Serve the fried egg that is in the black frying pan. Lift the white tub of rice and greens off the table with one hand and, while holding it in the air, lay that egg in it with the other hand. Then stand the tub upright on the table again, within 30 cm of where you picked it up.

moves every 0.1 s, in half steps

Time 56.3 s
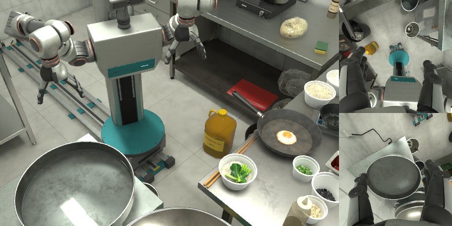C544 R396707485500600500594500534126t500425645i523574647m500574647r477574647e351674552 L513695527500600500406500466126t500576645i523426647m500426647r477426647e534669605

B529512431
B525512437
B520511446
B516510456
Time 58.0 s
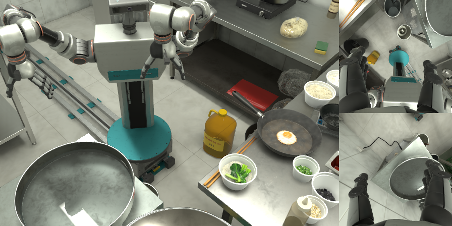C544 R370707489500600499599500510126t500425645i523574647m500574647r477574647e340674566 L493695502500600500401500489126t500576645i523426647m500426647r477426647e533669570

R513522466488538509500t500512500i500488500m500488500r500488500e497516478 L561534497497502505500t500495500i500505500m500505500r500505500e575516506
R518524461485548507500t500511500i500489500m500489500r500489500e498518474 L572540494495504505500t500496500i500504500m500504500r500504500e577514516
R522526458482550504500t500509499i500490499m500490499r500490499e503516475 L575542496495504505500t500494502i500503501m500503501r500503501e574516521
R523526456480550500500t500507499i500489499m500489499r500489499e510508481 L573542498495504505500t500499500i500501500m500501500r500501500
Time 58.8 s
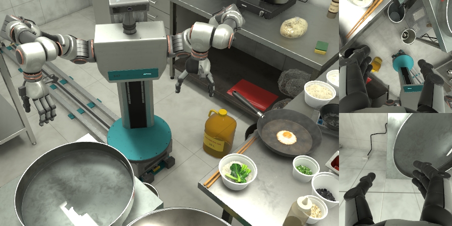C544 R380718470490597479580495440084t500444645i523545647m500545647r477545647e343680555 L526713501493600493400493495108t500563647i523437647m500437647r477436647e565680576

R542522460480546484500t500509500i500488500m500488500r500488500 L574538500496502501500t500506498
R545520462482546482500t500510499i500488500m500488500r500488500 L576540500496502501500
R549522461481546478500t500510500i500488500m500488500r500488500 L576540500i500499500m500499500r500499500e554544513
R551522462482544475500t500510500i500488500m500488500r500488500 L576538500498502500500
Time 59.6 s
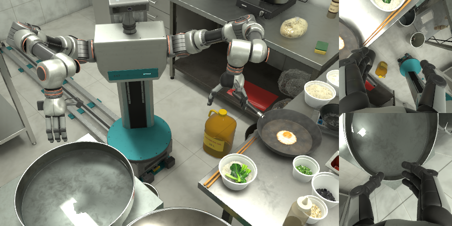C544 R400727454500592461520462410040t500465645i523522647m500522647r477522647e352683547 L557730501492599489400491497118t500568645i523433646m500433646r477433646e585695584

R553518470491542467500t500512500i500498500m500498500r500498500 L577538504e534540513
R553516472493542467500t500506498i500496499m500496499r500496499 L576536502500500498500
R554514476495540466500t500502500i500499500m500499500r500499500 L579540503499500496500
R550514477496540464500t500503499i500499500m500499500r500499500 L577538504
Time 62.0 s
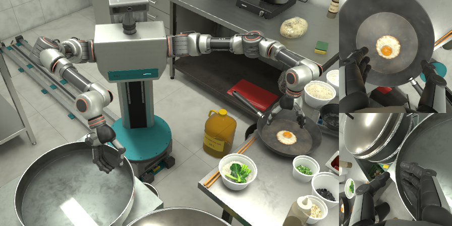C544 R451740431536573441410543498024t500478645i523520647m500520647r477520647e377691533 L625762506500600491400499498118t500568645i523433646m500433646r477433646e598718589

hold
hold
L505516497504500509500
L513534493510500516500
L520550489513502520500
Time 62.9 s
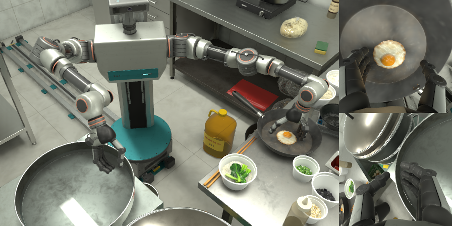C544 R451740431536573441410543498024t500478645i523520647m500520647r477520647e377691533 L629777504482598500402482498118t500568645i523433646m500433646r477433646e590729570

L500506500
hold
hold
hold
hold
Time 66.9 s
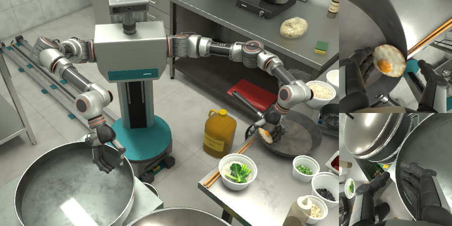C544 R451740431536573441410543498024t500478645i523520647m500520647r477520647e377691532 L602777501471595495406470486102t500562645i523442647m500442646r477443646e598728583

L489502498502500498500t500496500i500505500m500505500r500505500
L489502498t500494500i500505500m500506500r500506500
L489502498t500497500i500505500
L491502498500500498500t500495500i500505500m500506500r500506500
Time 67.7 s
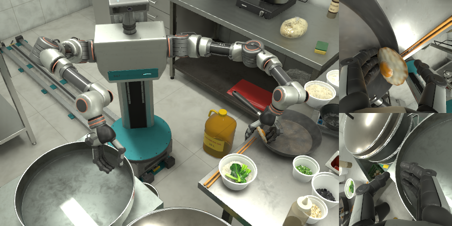C544 R451740431536573441410543498024t500478645i523520647m500520647r477520647e377691532 L598778500474596496405473485081t500552645i523454647m500454646r477454646e598727584

L492502500501500496500t500494500i500501500m500501500r500501500
L498500498501500494500t500497500i500502500m500503500r500503500
L500498500501500494500t500499500i500502500
L500498500501500494500t500495500i500505500m500505500r500505500
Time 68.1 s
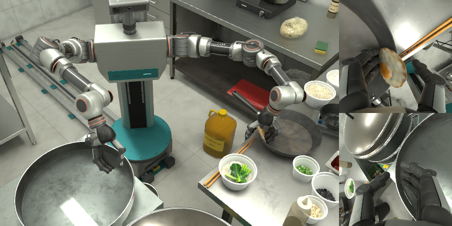C544 R451740431536573441410543498024t500478645i523520647m500520647r477520647e377691532 L597778500477597497404477485074t500548645i523456647m500456646r477457646e598726584

L500500500500500492500t500490500i500505500m500505500r500505500
L500500500500500492500t500488500i500505500m500505500r500505500
L498498498502500491500t500495500i500505500m500505500r500505500
L498498498502500489500t500495500i500505500m500505500r500505500e495484497
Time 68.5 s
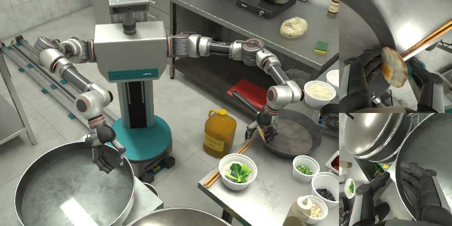C544 R451740431536573441410543498024t500478645i523520647m500520647r477520647e377691532 L597778500484599498403484485060t500539645i523462647m500461646r477462646e598725584

L498498500502500489500t500495500i500505500m500505500r500505500
L498498500502500489500i500505500m500505500r500505500
L498496500t500495500i500505500m500505500r500505500
L498494500501500496500t500495500i500505500m500505500r500505500
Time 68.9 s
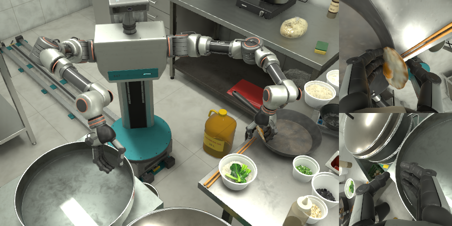C544 R451740431536573441410543498024t500478645i523520647m500520647r477520647e377691532 L597777500491600499402490485052t500535645i523465647m500465646r477465647e597722583

L498494500501500496500t500495500i500505500m500505500r500505500
L498494498501500496500t500495500i500505500m500505500r500505500
L498494498501500496500t500494500i500505500m500505500r500505500
L498494498501500496500t500494500i500506500m500505500r500505500
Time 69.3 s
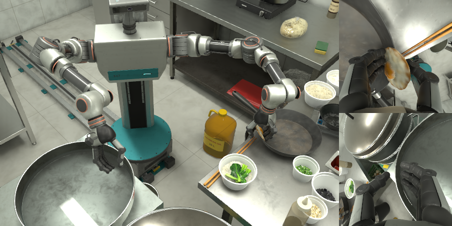C544 R451740431536573441410543498024t500478645i523520647m500520647r477520647e377691532 L597776500494600500401494485042t500529645i523470647m500470646r477469647e596721583

L498494500501500496500t500495500i500506500m500505500r500505500
L498494500501500494500t500494500i500506500m500505500r500505500
L498494498501500494500i500506500m500505500r500506500
L496494499501500496500i500506500m500505500r500506500
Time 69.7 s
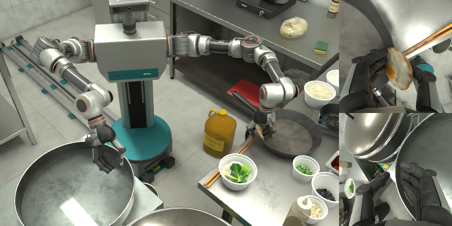C544 R451740431536573441410543498024t500478645i523520647m500520647r477520647e377691532 L597774500498600500401498485032t500523645i523475647m500474647r477473647e596720583

L498496498i500505499m500505500r500506500
L500498500500500498500t500497499i500503499m500501500r500502499
L500500500t500500499i500503499m500504500r500504499
Lt500501500i500503499r500504499
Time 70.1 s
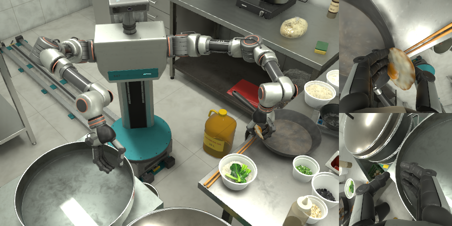C544 R451740431536573441410543498024t500478645i523520647m500520647r477520647e377691532 L597774500500600500401500485026t500521645i523478647m500477647r477477647e596719583

Lt500498501i500504500
L498496500t500496501i500506500m500506500r500505500
L496490499t500495500m500506499r500505500
L496486499t500494500i500506500m500507500r500505500
L498486500t500494499i500507499m500507499r500506499
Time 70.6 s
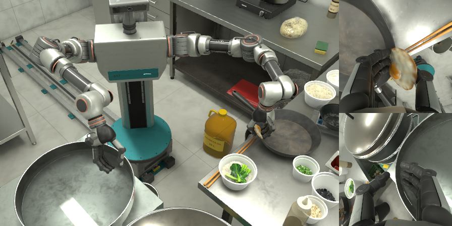C544 R451740431536573441410543498024t500478645i523520647m500520647r477520647e377691532 L597772500500600500401500485018t500517645i523482647m500481647r477481647e595718582

L500492500t500494499i500507499m500507499r500506499
L500494500t500495500i500507499m500507499r500506500
L500486500t500495500i500506499m500506499r500505500
L502472502t500495500i500506500m500506500r500505500
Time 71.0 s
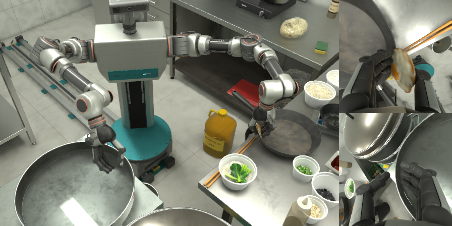C544 R451740431536573441410543498024t500478645i523520647m500520647r477520647e377691532 L597770500500600500401500485009t500513645i523487647m500486647r477485647e595718582

L513456513495500495500t500494500i500505500m500506500r500506500
L528444527490500490500t500494500i500505500m500507499r500506500
L541444536485500487500t500498499i500506499m500509498r500506499
L545450537484500485500i500506499m500505498r500507499
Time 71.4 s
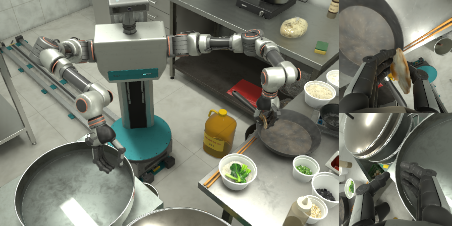C544 R451740431536573441410543498024t500478645i523520647m500520647r477520647e377691532 L601760503505600495401504485005t500510646i523493647m500488649r477491647e598715591

L540460532487500487500i500506499r500507499
L530470524490500490500i500505500
L515484513494500493500i500501500r500501500
Lt500493498i500501499m500506498r500502499
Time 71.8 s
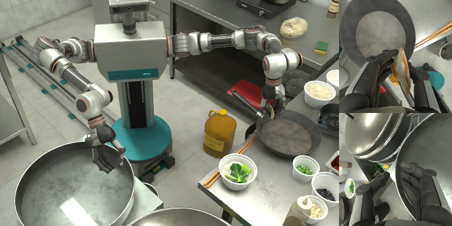C544 R451740431536573441410543498024t500478645i523520647m500520647r477520647e377691532 L609752510514598484402512484005t500512646i523498647m500489648r477495647e601715599

L500500500t500492497
Li500502499r500503498
hold
hold
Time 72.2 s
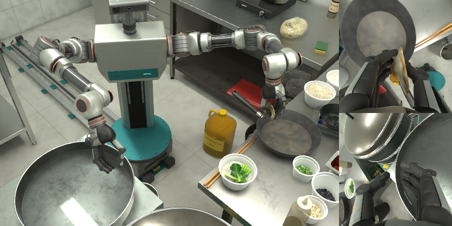C544 R451740431536573441410543498024t500478645i523520647m500520647r477520647e377691532 L609752510514598485402512484004t500510645i523498647m500489648r477496646e601715599

L500500498
L497500495e495490497 B500500502
L492500492500502500500 B500500504
L489498488 B500500506
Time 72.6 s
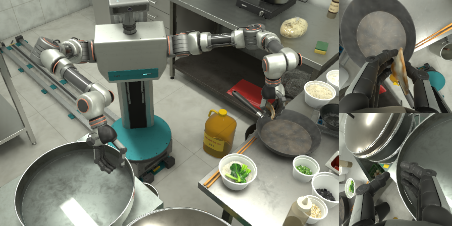C544 R453740431536573442410543498024t500478645i523520647m500520647r477520647e378691532 L609752510515598485402512484004t500510645i523498646m500489648r477496646e601714599

L486500483500504500500 B500500507
L483500477 B500500509
R500500500 L478500474500504500500 B500500511
L475500471500506500500 B500500513
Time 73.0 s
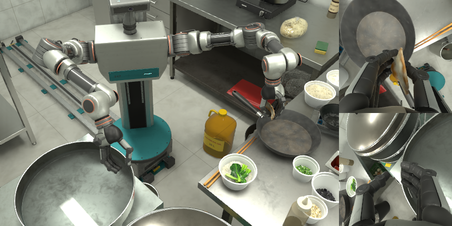C544 R459740431538573443410543495024t500478645i523520647m500520647r477520647e380691530 L609752509515598485402512484004t500510645i523498646m500489648r477496646e600712599

L475500469500506500500 B500500515
L471500463500506500500 B500500516
L469500460498508500500 B500500518
L466500458498508500500 B500500519
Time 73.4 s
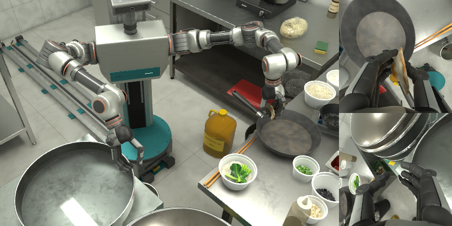C544 R470740432541573445410543490024t500478645i523520647m500520647r477520647e386691527 L609752509515598485402512484003t500510645i523498646m500489648r477496646e598711600

L464500457500508500500 B500500520
L461500453500510500500 B500500521
L459498452500510500500 B500500522
L459500452500508500500 B500500522
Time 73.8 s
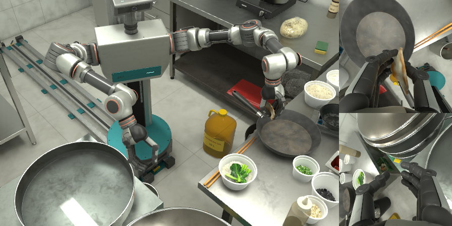C544 R483740434545573448411543485024t500478645i523520647m500520647r477520647e393691523 L608752509515598485402512484003t500510645i523498646m500489648r477496646e596709600

L458500450498508500500 B500500523
L458500448498510500500 B500500523
L457500446500510500500e469488452 B500500524
L455500446500510500500e468490450 B500501524
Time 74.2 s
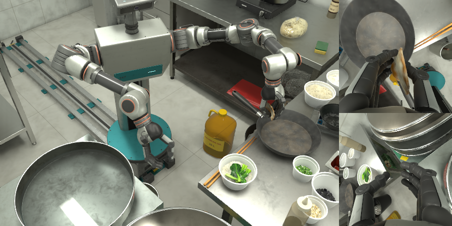C544 R497740437548573451413543478024t500478645i523520647m500520647r477520647e401691519 L608752509514598485402512484003t500510645i523498646m500489648r477496646e593708599

L456498448500510500500 B500500524
L458500450498510500500 B500499523
L456500448498510500500 B500500523
L459498452500510500500 B500501522
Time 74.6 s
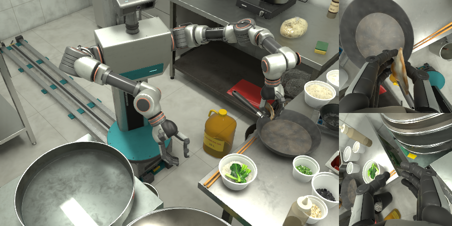C544 R509740440551573454414543473024t500478645i523520647m500520647r477520647e409691516 L608752509514598485402512485003t500510645i523498646m500489648r477496646e590708599

L463500453500508500500 B500500522
L463500455500508500500 B500500521
L462500455500508500500 B500500520
L464500459498508500500 B500500519
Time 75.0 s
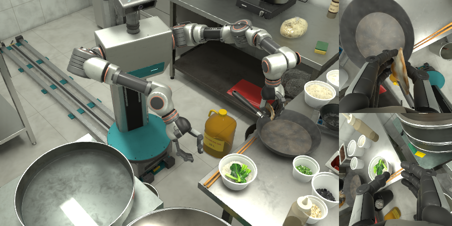C544 R524740445554573458416543467024t500478645i523520647m500520647r477520647e417691514 L608752509514598485402511485003t500510645i523498646m500489648r477496646e586709598

L467500462500508498500 B500500517
L472500467500506498500 B500500516
L474500467500504500500 B500500515
L478500472500504500500 B500500513
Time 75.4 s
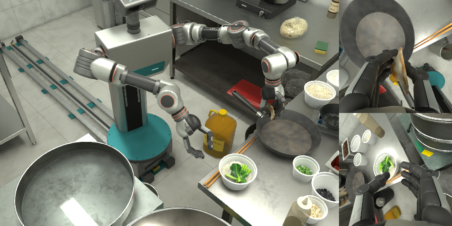C544 R533740449556573461418543462024t500478645i523520647m500520647r477520647e423691512 L608752509514598485402512484003t500510645i523498646m500489648r477496646e582710597

L480500474500506500500 B500500511
L483500479 B500500509
L486500483500502500500 B500500507
L489498488500502500500 B500500506
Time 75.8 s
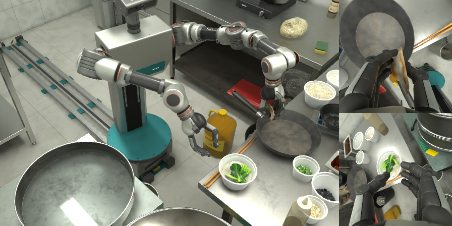C544 R537740451557573462419543460024t500478645i523520647m500520647r477520647e427691512 L608752509514598485402512484003t500510645i523498646m500489648r477496646e580711596

L492498492
B500500502
hold
hold
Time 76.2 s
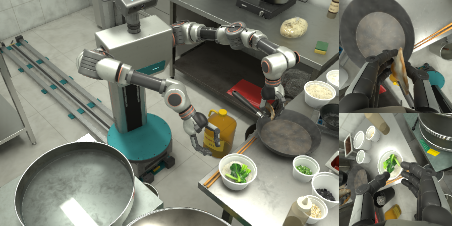C544 R539740452558573462419543460024t500478645i523520647m500520647r477520647e428691512 L608752509514598485402512484003t500510645i523498646m500489648r477496646e579711596

R505508495502500500500t500502500i500498500m500498500r500498500 L500500500497474503500
R510518492504502499500t500503499 L500500500492444508500
R515526486504502499500t500509497i500495498m500495498r500495498 L500500500488422513500
R517530484505502497500t500503499i500498499m500498499r500498499 L500500500487406515500
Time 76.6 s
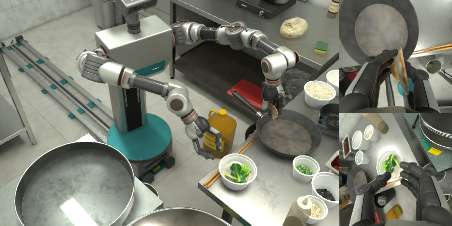C544 R541744450558573464419545462017t500483644i523517646m500517646r477517646e431695510 L608752509514598485419503441003t500510645i523498646m500489648r477496646e579711597

R518532482505502497500t500507498i500496499m500496499r500496499 L500500500485398516500
R518532482505502497500t500499501i500501501m500501501r500501501 L500500500485396516500
R519532484506502499500t500504499i500498500m500498500r500498500 L500498500485396516500
R519532484506502499500t500496502i500501501m500501501r500501501 L500500500485398516500
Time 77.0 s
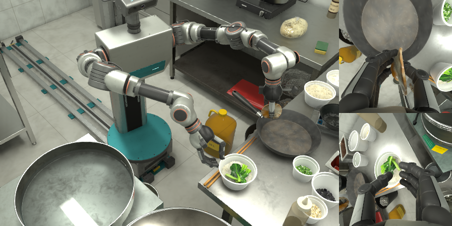C544 R545751447558574466419548465014t500485644i523516646m500516646r477516646e436702508 L608752509514598485475489404003t500510645i523498646m500489648r477496646e579711596

R518532482507502496500 L500500500485398516500t500495498
R517532482505502497500 L500500500487400515500
R515528486503502497500 L500500500488414513500
R512520489503502497500t500499500 L500500500490434510500
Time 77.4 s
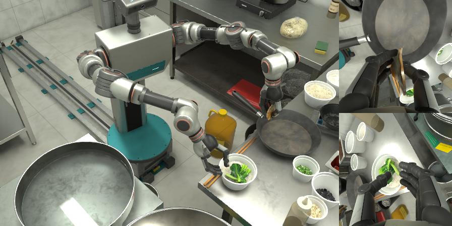C544 R549757443560574469420551468017t500482645i523517647m500517647r477517647e441710507 L608752509514598485547480414003t500510645i523498646m500489648r477496646e579710596

R507510494 L500498502495462505500
L500500500498488502500
L498500500
hold
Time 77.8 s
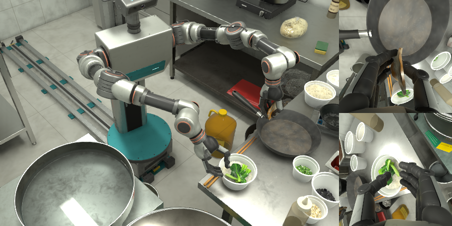C544 R549759442560574469420552469018t500481645i523517647m500517647r477517647e443712507 L608752509514598485561480423003t500510645i523498646m500489648r477496646e579710596

hold
R502514500
R502528500e506504501
R504540501e508510498
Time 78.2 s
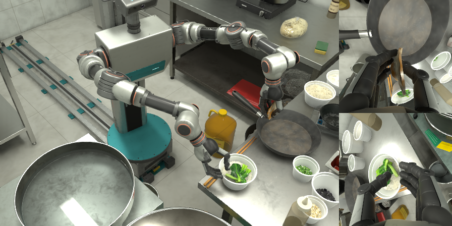C544 R550763442560574469420552469018t500481645i523517647m500517647r477517647e443712507 L608752509514598485561480423003t500510645i523498646m500489648r477496646e579710597

R507544503500502500500e507516496
R507540503e508514498
R504528501t500503500i500498500m500498500
R502520502t500504499i500498499m500498499r500498499
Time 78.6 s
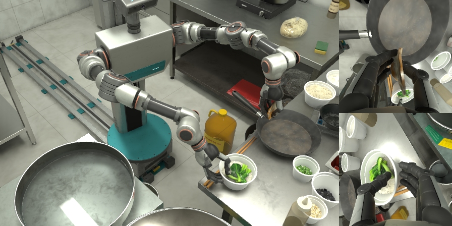C544 R551770443559574469420552470016t500482645i523516647m500516647r477517647e444715507 L608752509514598485561480423003t500510645i523498646m500489648r477496646e579710597

R502514500t500502500i500498500m500498500r500497500
R500506500t500504498i500497499m500497499r500497499
R500502500t500509497i500495499m500495499r500495499
Rt500500501i500500501m500500501r500499500
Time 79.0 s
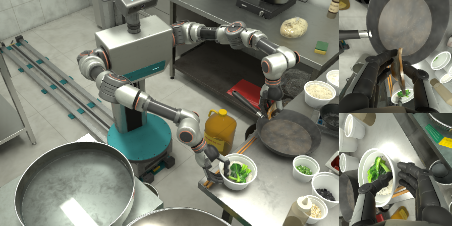C544 R551772443559574469420552470010t500486644i523513646m500513646r477514646e445716506 L608752509514598485561480423003t500510645i523498646m500489648r477496646e579710597

Rt500500502i500499501m500499501r500499501
Rt500501502i500497501m500501501r500501501
Rt500504500i500495500r500501500
Rt500505500i500494500
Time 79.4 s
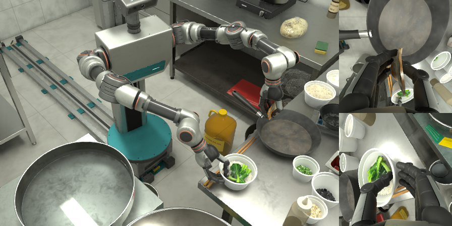C544 R551772443559574469420552470008t500488645i523511647m500514647r477514647e445716506 L608752509514598485561480423003t500510645i523498646m500489648r477496646e579710597

Rt500505500i500494500
Rt500505500i500494500
Rt500506500i500494500
Rt500506499i500499499
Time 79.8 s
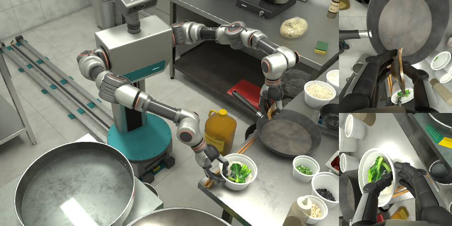C544 R551772443559574469420552470004t500492646i523506648m500514647r477515647e445716506 L608752509514598485561480423003t500510645i523498646m500489648r477496646e579710597

Rt500506499
Rt500505498i500494498m500496499r500498500
Rt500511494i500490496m500493497r500494498
Rt500516491i500487495m500490496r500491497
Rt500518489i500487494m500489496r500491496
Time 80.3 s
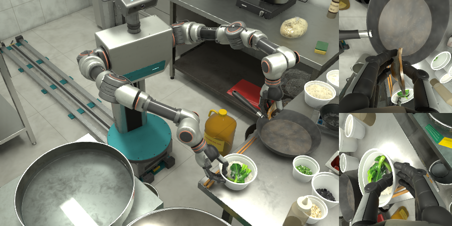C544 R551772443559574469420552470000t500495645i523505647m500512646r477513646e445716506 L608752509514598485561480423003t500510645i523498646m500489648r477496646e579710597

Ri500487494
Rr500491497
hold
R500496500502498500500r500492497 L500496498498492502500
R500492500502498498500 L497492497495478507500
